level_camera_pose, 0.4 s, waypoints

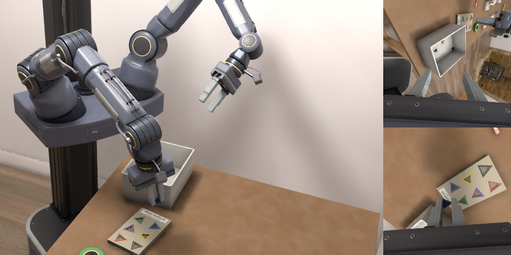R -33 965 1191, 16 98 11, -86 19 -48, 15. L 103 855 1523, -56 66 -50, -42 -75 -51, 60. Camera 1077, 3 53 85, 100 -6 0
R492741548516598511414519452015 L526714631444566450458425449060

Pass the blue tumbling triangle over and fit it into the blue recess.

R492754547500600500413500451000 L539711650467584457451446432060
